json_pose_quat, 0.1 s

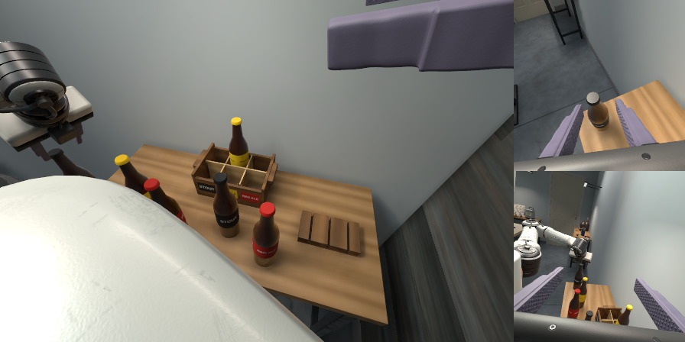R 330 107 1333, -19 96 -22, 97 22 9, 128. L 133 629 1056, -9 66 -75, 99 14 0, 58. Base. Camera 132 51 1361, 53 44 -73, 63 -77 0
{"right": {"position": [0.330, 0.107, 1.333], "rotation": [0.463, -0.467, -0.628, -0.416], "gripper": 0.128}, "left": {"position": [0.133, 0.629, 1.056], "rotation": [0.268, -0.614, -0.704, -0.235], "gripper": 0.058}, "base": [0.000, 0.000, 0.000]}

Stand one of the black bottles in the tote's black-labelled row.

{"right": {"position": [0.331, 0.107, 1.333]}, "left": {"position": [0.122, 0.634, 1.050], "rotation": [0.277, -0.595, -0.720, -0.226]}}
